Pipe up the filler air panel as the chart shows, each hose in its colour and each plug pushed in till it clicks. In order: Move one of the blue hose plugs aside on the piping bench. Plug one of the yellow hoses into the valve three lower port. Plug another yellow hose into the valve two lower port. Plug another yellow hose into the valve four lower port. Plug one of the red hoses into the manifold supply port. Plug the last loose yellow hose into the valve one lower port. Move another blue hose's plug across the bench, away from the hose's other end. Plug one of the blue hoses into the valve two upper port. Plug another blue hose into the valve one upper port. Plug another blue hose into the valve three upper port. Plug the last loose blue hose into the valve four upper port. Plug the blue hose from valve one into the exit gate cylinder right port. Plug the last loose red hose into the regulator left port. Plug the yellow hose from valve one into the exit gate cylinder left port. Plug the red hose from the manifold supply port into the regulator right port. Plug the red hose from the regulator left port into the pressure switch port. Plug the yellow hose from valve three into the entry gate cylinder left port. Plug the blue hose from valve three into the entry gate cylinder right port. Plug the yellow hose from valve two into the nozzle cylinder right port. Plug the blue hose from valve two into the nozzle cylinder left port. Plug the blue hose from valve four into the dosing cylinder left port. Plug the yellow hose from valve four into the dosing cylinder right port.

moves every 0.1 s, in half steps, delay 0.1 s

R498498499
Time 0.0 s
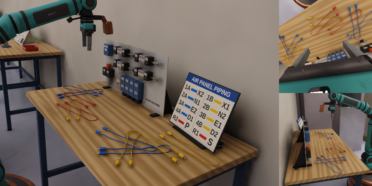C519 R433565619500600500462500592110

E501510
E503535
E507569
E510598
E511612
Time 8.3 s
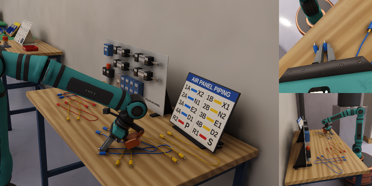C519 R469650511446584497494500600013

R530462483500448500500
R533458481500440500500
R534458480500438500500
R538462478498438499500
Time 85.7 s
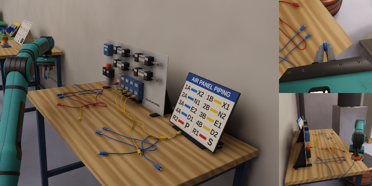C519 R353630685504591459400500490013

R471550482486554501500
R495554482482552503500
R512558484482544504500
R516558487485532505500
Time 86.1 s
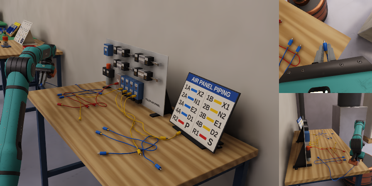C519 R348640682488587452403500524013

R510550493491518505500
R503542497494506502500
R499524496
R499508496498500501500
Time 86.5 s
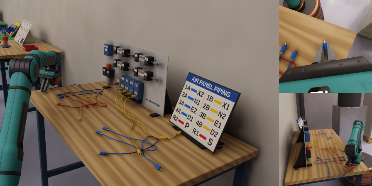C519 R350650681481583448406500534013

hold
hold
hold
R499498498502500499515
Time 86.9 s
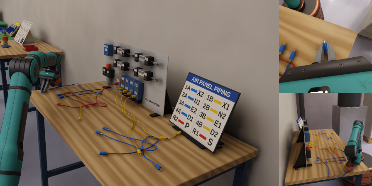C519 R350650681480583447406500535013

hold
hold
R499496498
R499494498
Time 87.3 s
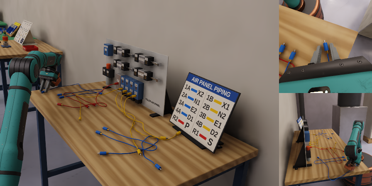C519 R350650681480583448406500535028

R499484498
R499474498
R499460498
R499456496
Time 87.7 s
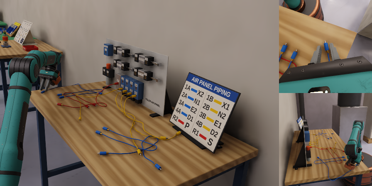C519 R350647681480583448406500535028

R499468496
R499484496
hold
hold
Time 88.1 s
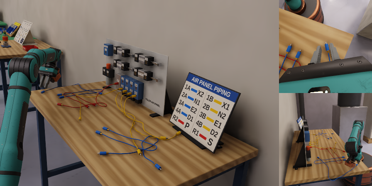C519 R350643681480583448406500535028

R504480499508498497500
R510462498517496494500
R528452500523486492500
R547458502521478493500
R572470508516466497500
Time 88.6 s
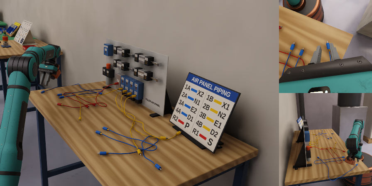C519 R352638681485588454405500532028

R592478509510458499500
R607484511506450499500
R613486513502446498500
R617484512500446498500
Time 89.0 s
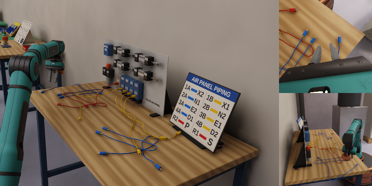C519 R365634683495591459401499511028

R618484512498446498500
R618482511496446498500
R616484510494444497500
R618484511491444495500
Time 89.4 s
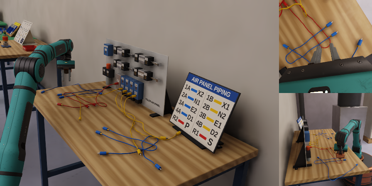C519 R390631686511591460404499472028

R618484511490444494500
R616484513491444491500
R615484511490446489500
R609484511491448488500
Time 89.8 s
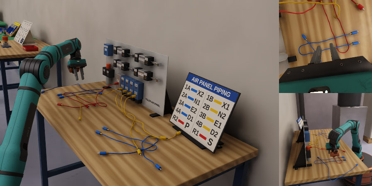C519 R412629689528588462420499441028

R601490509492452491500
R585508507496460493500
R568528506499468496500
R542544504500480497500
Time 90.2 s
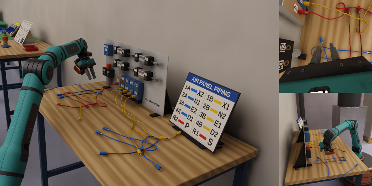C519 R431628691543585468441500419028

R520542501
R502528499500496500500
hold
hold
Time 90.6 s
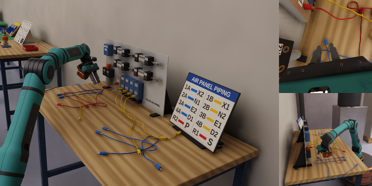C519 R437636692547584472449500414028

hold
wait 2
R509516492
R520536486502498499500
R527554482
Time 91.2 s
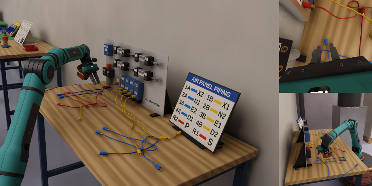C519 R437637691546584472449500414028

R527558482
R518554487500498500500
R511542491
R501522495
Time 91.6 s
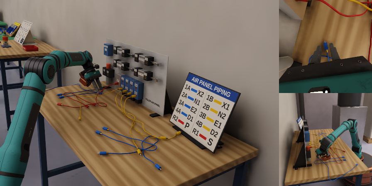C519 R442647689547584473450500413028

hold
hold
hold
R499496498500500500472
hold
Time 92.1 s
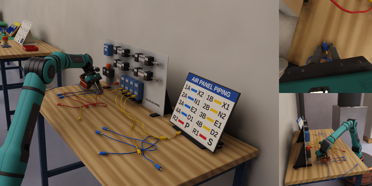C519 R442651688547584473450500413028

hold
hold
hold
hold
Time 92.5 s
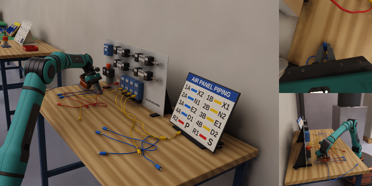C519 R442651688547584473450500413012

hold
R500488479
R500476459
R501458433
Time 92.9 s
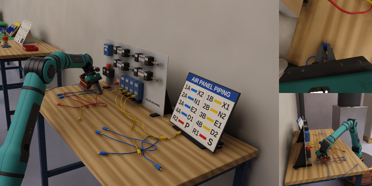C519 R442650687547584473450500413012

R500446419
R501442412
R501440412
R504436415500498500500
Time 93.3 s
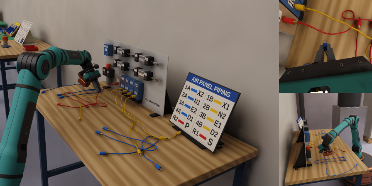C519 R442641672547584473451500413012

R508432417500492500500
R514432423500484500500
R522432431500474500500
R529436443500464500500
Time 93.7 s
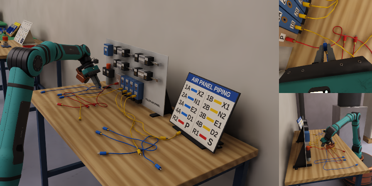C519 R444629658549584477457500410012

R535438451500456500500
R542440459500450500500
R546446466499444498500
R552456477502436498500
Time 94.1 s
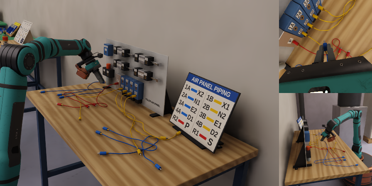C519 R451618649553584491484500401012

R555468490502428500500
R560478500502424500500
R560484505500426500500
R557496510500436498500
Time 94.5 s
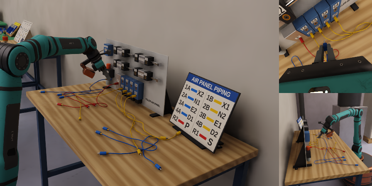C519 R462613648552584516530500405012

R553512513501450498500
R550538520503468499500
R548554524502484501500
R539556524
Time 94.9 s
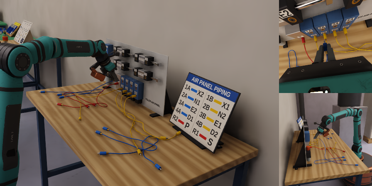C519 R472617651545584531556500417012

R529544518
R513524509
hold
R500498497
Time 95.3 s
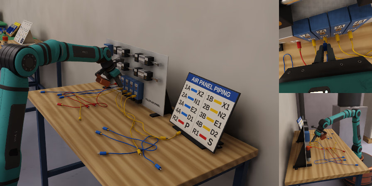C519 R477625655544584531557500418012

hold
hold
R506490502501500498500
R511484505502500497500
R514484507
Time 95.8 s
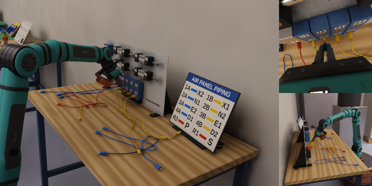C519 R478625655545584532557500418012

R513488506
R511492505
R509494504
R508496503
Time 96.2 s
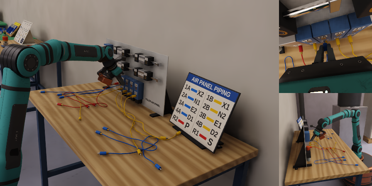C519 R481623656545583532557500418012

R508496503
R509496504
R508496506
R513498506
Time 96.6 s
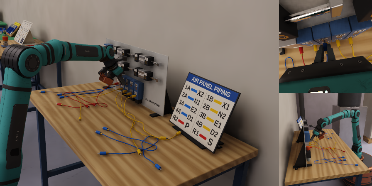C519 R482623658545583532557500418012

R513500506
R514500508
R514500508
R514500508
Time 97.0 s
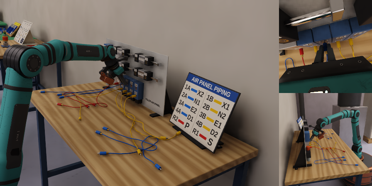C519 R483623658545584532557501418012

R508500503
R503500500
R498498496
R496498495
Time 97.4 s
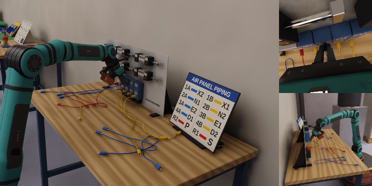C519 R484623659545584532557501418012

hold
hold
R498496496498500499516
hold
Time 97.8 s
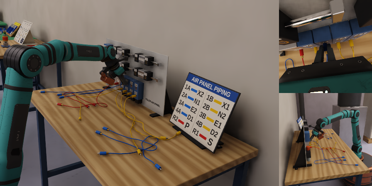C519 R484623659545583533557501418012

hold
R498498496
R493490493
R483476486
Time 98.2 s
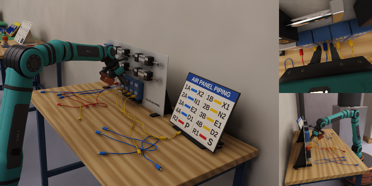C519 R483623658546583532557500418028

R464458475
R448446463
R435448460500508500500
R433462467500520500500
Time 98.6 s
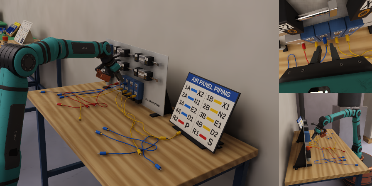C519 R476616654546583532557500418028

R432480485500536500500
R435496502500552500500
R433504514500566500500
R426510520500576500500
